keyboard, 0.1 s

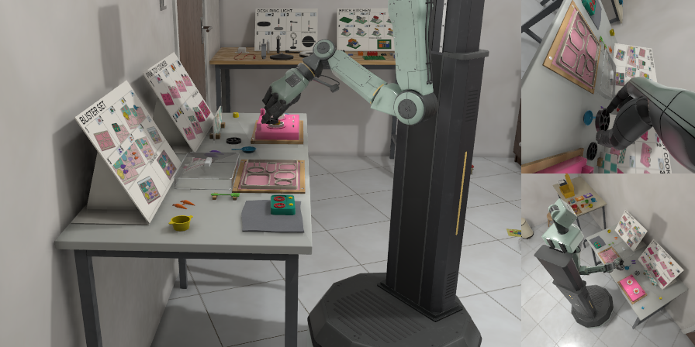R 30 484 1831, -49 80 33, -57 -1 -82, 29, tips 19 24 149, 19 90 150, 8 54 76, -13 51 67. Base. Camera 601, 0 35 94, 100 1 0

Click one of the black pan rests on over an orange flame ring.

> d3 f1 w23 e4 x15
